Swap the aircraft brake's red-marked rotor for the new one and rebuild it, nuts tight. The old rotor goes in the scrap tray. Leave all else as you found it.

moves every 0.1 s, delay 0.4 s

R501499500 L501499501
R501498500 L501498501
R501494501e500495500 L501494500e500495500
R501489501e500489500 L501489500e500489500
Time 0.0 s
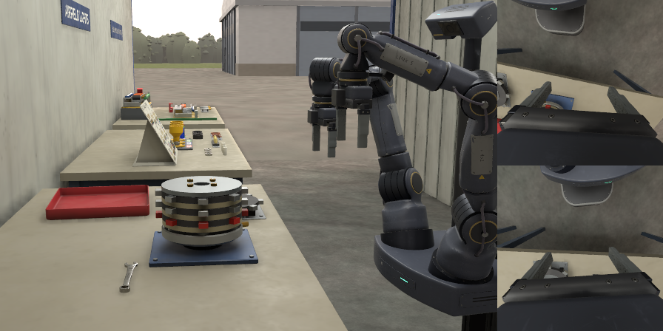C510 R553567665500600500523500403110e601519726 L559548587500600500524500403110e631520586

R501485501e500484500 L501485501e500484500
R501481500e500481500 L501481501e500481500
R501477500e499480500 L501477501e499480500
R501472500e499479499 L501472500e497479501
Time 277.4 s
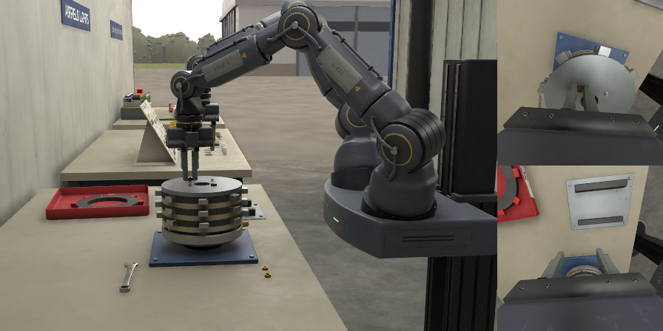C510 R465565668500600500599500510062e535472682 L464575612500600500599500516012e531484586

L501499498500556500500
L501499498500557500500
L501499498500557500500
L501499498500558500500
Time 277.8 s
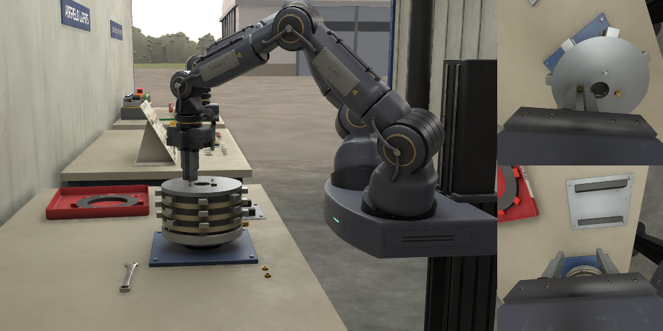C510 R465565668500600500599500510062e535472682 L464575612500600500575500434012e528484579

L501499499500558500500
L500499499500558500500
L500499499500557500500
L500499499500556500500
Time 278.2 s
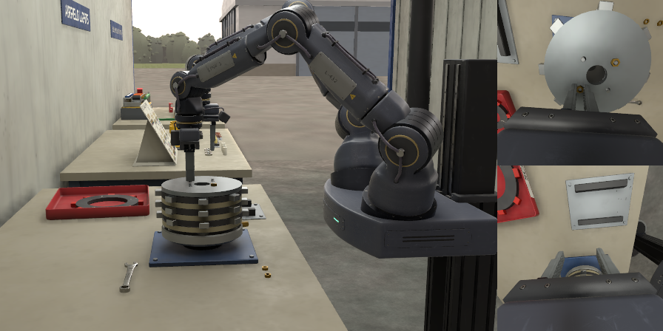C510 R465565668500600500599500510062e535472682 L464575612500600500499500400012e525485573

L501499499500556500500
L501499499500557501500
L501499499500557500500
L501499499500557500500
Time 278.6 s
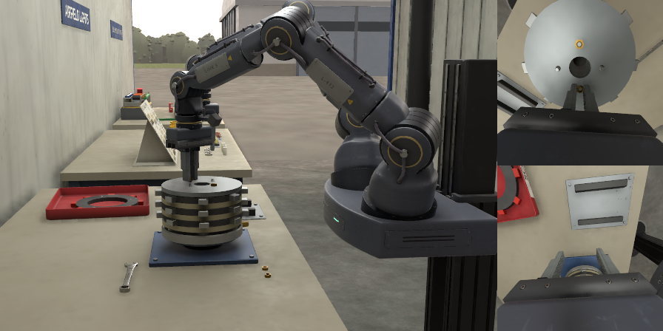C510 R465565668500600500599500510062e535472682 L464575612500600499422500437012e521487567

L501499499501557500500
L501499499501557500500
L501499499500557500500
L501499499500558500500
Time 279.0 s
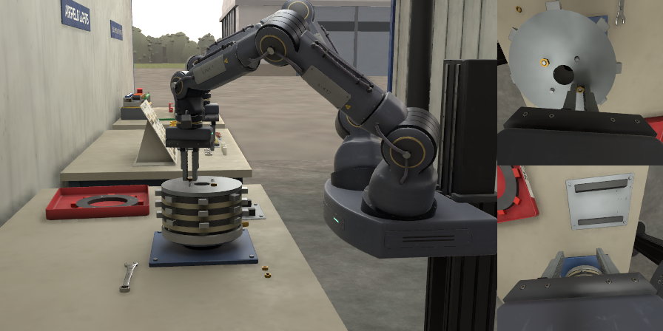C510 R465565668500600500599500510062e535472682 L464575612500600499402500519012e518489562

L501499499500553500510
L501499499500533500507
L501499499501511500500
hold
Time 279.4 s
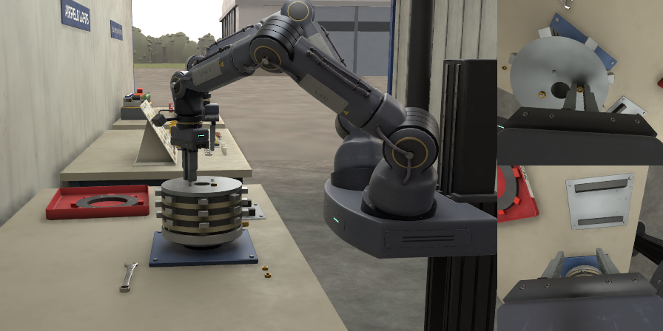C510 R465565668500600500599500510062e535472682 L464575612500600500451500587012e515493557

L501499499500500501500
hold
L502499500500496500500
L501499499500476500500e500500502
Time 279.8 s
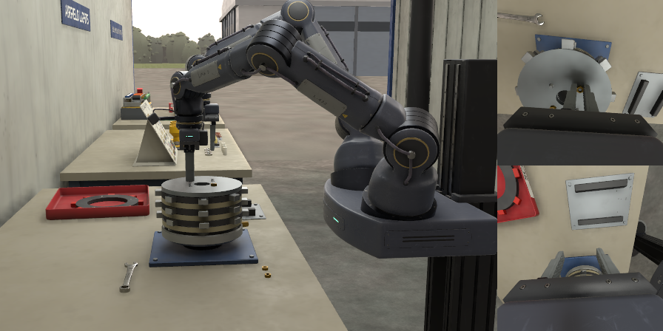C510 R465565668500600500599500510062e535472682 L464575612500600501489499599016e514495555

L501500499500454500500
L501500499500443500500
L502499499500443500500
L501499499500442500500
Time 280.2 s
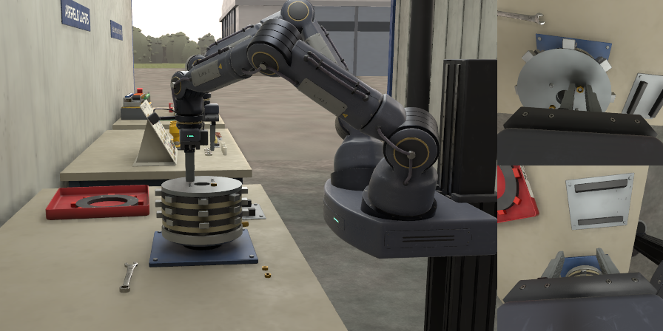C510 R465565668500600500599500510062e535472682 L464575612499600500483500599019e514495555

L501499499500442500500
L501499499500443500500
L501499500500443500500
L502499500500444500500
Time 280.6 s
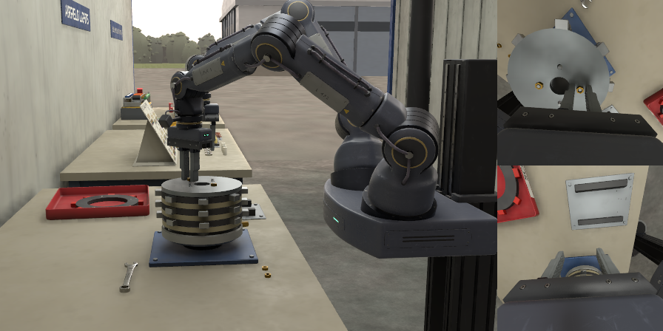C510 R465565668500600500599500510062e535472682 L464575612500600500415500553019e516492558

L502499499500442501500
L501499499500443501500
L501499499500442500500
L501499499500442500500
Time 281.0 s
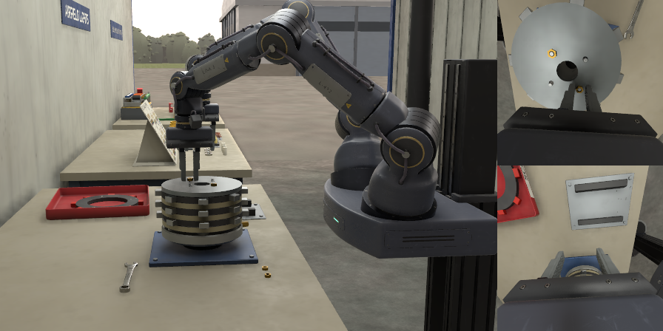C510 R465565668500600500599500510062e535472682 L464575612500600499405500469019e519489563

L501499499500443500500
L501499499500443500500
L501499499500443500500
L501499500501442500500
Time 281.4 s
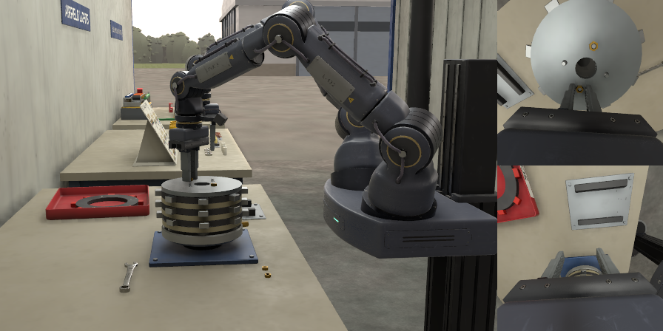C510 R465565668500600500599500510062e535472682 L464575612500600499463499407019e522486569

L501500499500443501500
L502500499500443500500
L502499499500443500500
L501499499500444500500
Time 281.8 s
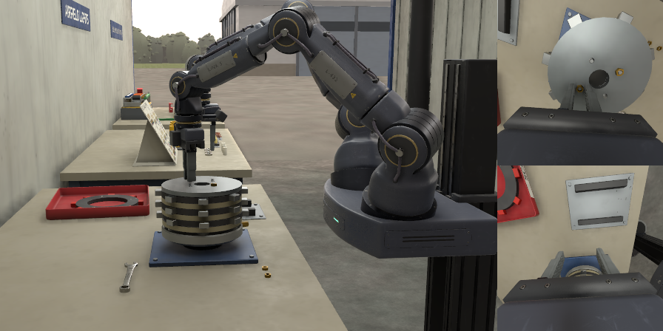C510 R465565668500600500599500510062e535472682 L464575612501600500547499412019e525485575

L501499499500443500500
L501499499500443500500
L501500499500447500490
L501499499500467501500
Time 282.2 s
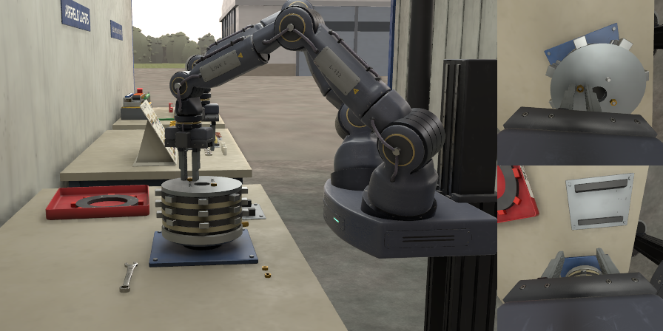C510 R465565668500600500599500510062e535472682 L464575612501600500598499479019e529484581

L502499499500488501500
L502499499500498500500
hold
L501499499500500500495
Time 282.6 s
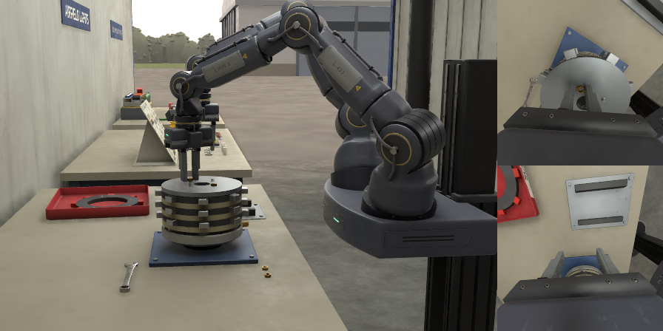C510 R465565668500600500599500510062e535472682 L464575612501600501583499555019e532485588

hold
hold
L501499499500501500504
hold
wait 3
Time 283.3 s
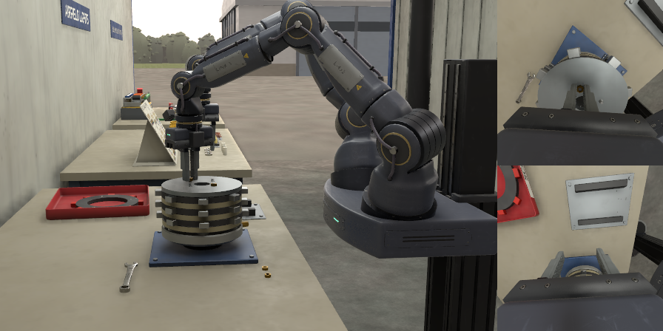C510 R465565668500600500599500510062e535472682 L464575612500600501580500559012e532485589

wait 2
L501499499500524500500
L501500499500548500500
L501500499500557500500
L501500499500558500500
L501500499501557500500
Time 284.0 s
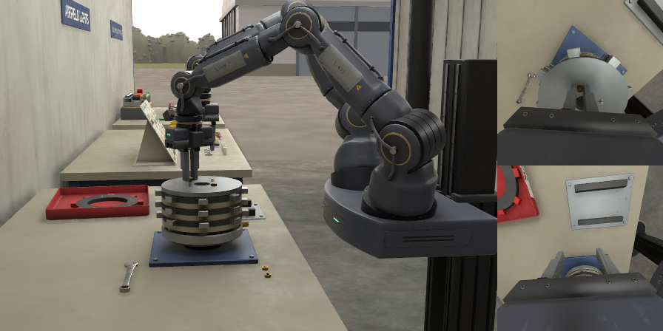C510 R465565668500600500599500510062e535472682 L464575612500600500584500555012e532485589

L501500499501556500500
L501500499500557500500
L501500499500557500500
L501500499500558500500
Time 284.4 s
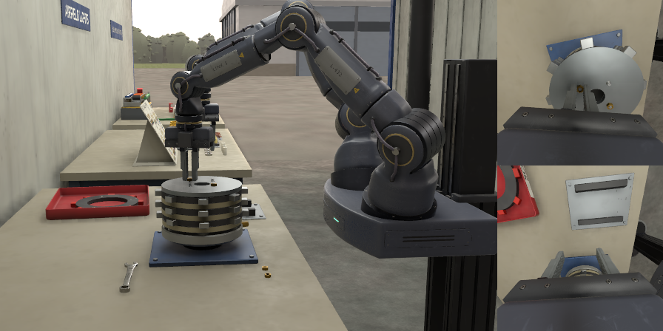C510 R465565668500600500599500510062e535472682 L464575612500600500596500472012e529484583

L501500499500557500500
L501500499500557500500
L501500499500556500500
L501500498500556500500
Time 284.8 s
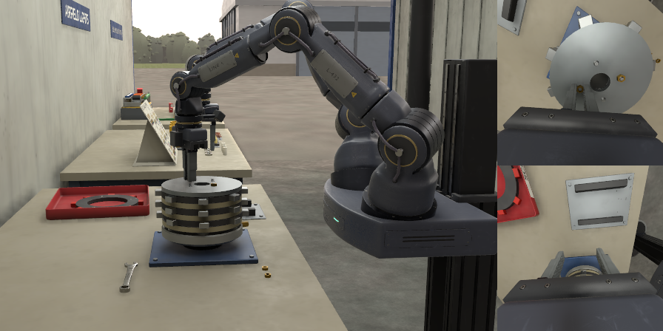C510 R465565668500600500599500510062e535472682 L464575612500600500541500409012e526484576

L501500498500556500500
L501500498500556500500
L501500498500558500500
L501499498500557500500
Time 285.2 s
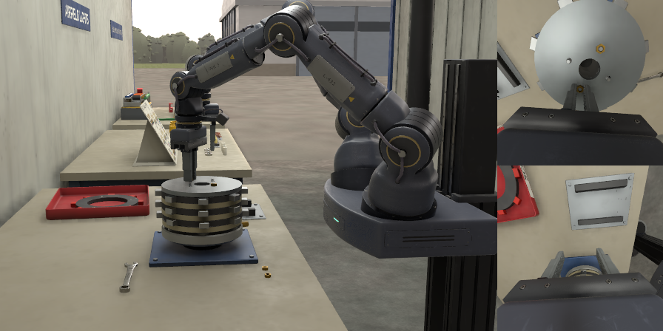C510 R465565668500600500599500510062e535472682 L464575612500600500456500410012e523486570

L501499498500556500500
L501499498500558501500
L501499499500557501500
L501499499500556500500
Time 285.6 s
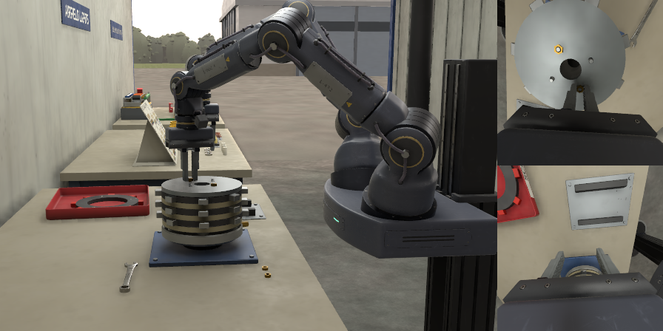C510 R465565668500600500599500510062e535472682 L464575612500600500403500475012e520488564

L501500499500557500500
L500500499500558500500e492512489
L500500499500553501510
L500499499500534501507
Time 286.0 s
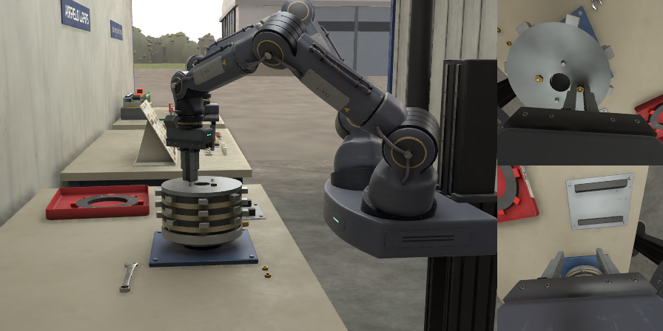C510 R465565668500600500599500510062e535472682 L464575612500600500419500558012e517491559

hold
hold
L502500499500496500500
L502499499500476500500
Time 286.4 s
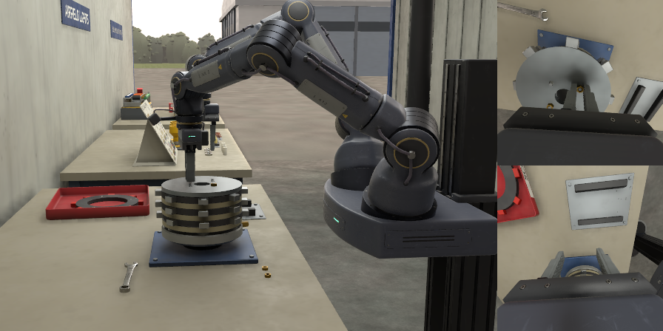C510 R465565668500600500599500510062e535472682 L464575612500600500486500599012e514495555

L502499500501454500500
L501499500501444500500
L501499499500444500500
L501499499500444500500
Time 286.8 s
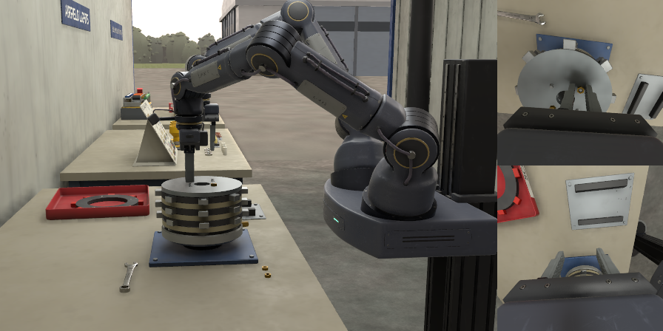C510 R465565668500600500599500510062e535472682 L464575612500600500482500598019e514495554

L502499499500443500500
L501499499500443500500
L501500499500444500500
L501500499500442500500
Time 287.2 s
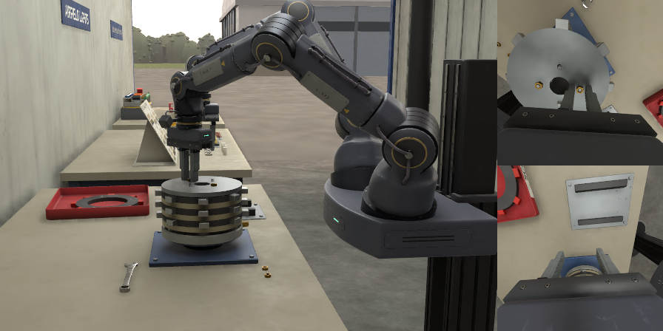C510 R465565668500600500599500510062e535472682 L464575612499600500415500553019e516492558

L502499500500443500500e504497510
L501499500500443500500
L501499499500443500500
L502499499500443500500
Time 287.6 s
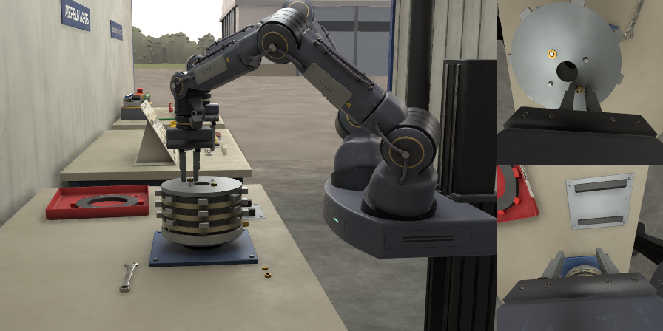C510 R465565668500600500599500510062e535472682 L464575612500600500405500470019e519488563

L501499499500443500500
L501499499500443500500
L501499499500443500500
L501499499500442500500
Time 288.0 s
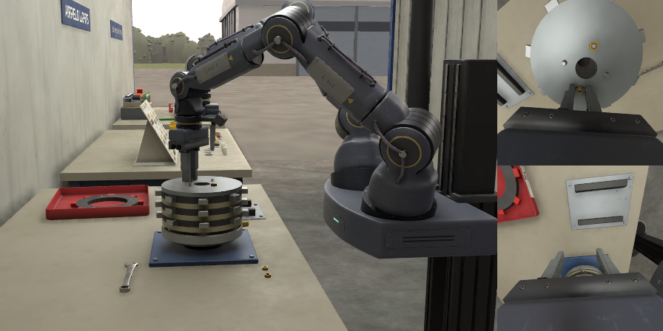C510 R465565668500600500599500510062e535472682 L464575612500600499462499407019e522487568

L501500499500442500500
L501500499500444501500
L502499499500443501500
L502499500500442500500
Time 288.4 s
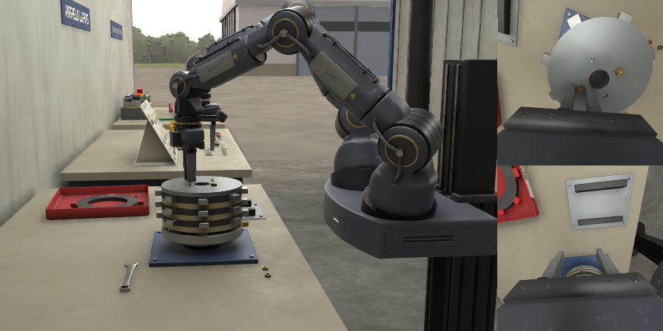C510 R465565668500600500599500510062e535472682 L464575612501600500547499412019e525485574

L501499499500444500500
L501499499500443500500
L501499499500447500490
L501499499500468500500
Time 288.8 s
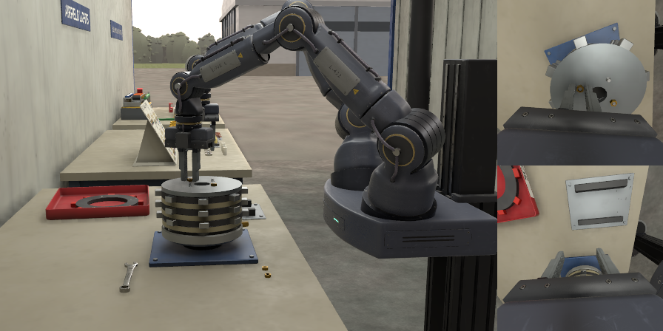C510 R465565668500600500599500510062e535472682 L464575612500600500598500480019e529484581

L501499499500489501500
hold
L501500499500500500495
hold
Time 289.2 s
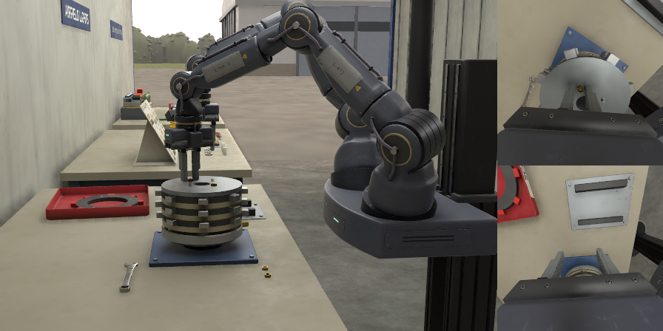C510 R465565668500600500599500510062e535472682 L464575612501600500583499556017e531485588

L501500499500505500504
L501500499500525500500
L501500499500546500500
L501500498500555500500
L501500498501557500500
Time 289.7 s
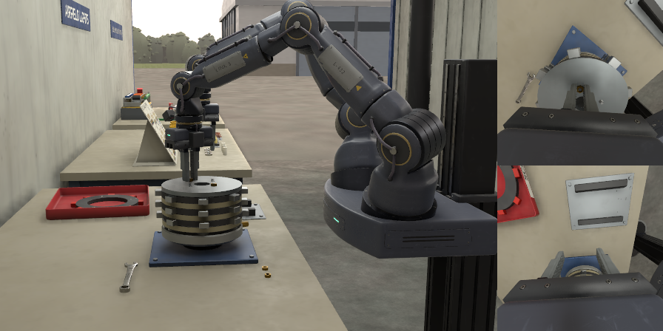C510 R465565668500600500599500510062e535472682 L464575612500600500580500559012e532485588

L501500498500557500500
L501500498500557500500
L501500498500557500500
L501500498500557500500
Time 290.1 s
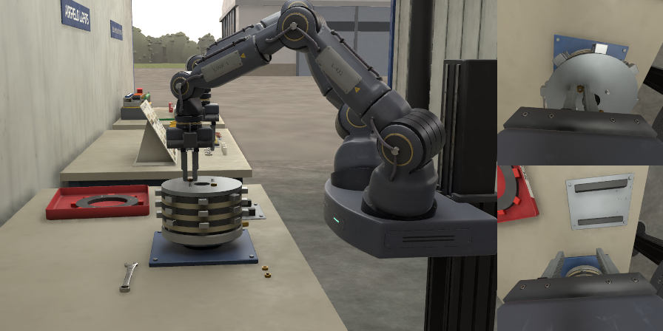C510 R465565668500600500599500510062e535472682 L464575612500600500600500505012e530484584

L501500498500557500500
L501500498500556500500
L501500499500557500500
L501500499500557500500
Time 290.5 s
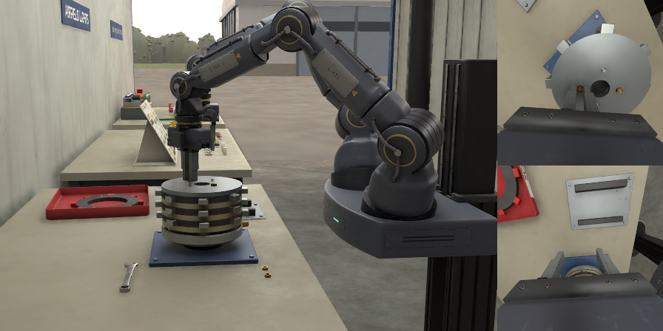C510 R465565668500600500599500510062e535472682 L464575612500600500568500427012e527484577

L501500499500558500500
L501500499500557500500
L501500499500558500500
L501500499500556500500
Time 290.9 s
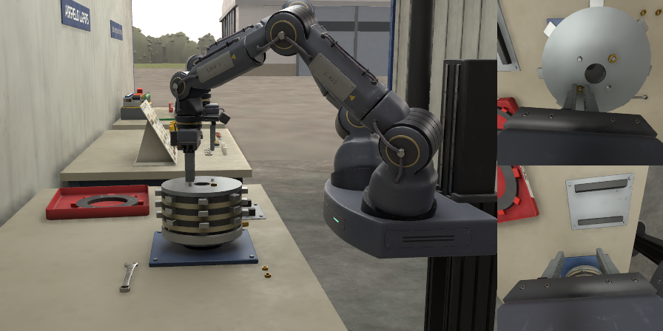C510 R465565668500600500599500510062e535472682 L464575612500600500489500401012e523486571

L501500499500557500500
L501500499500558500500
L501500499500558500500
L501500499500557500500
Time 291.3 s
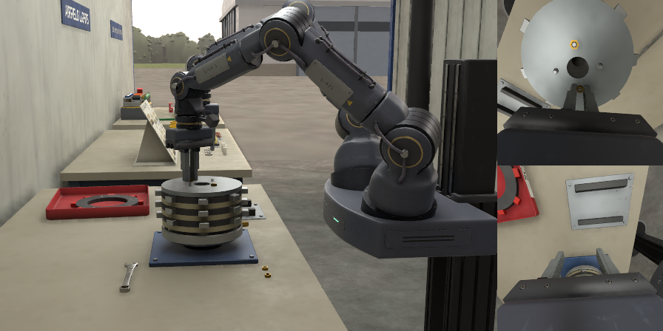C510 R465565668500600500599500510062e535472682 L464575612500600499416500445012e520488565

L501500499501557500500
L501500499501557500500
L501500499500557500500
L501500499500554500510
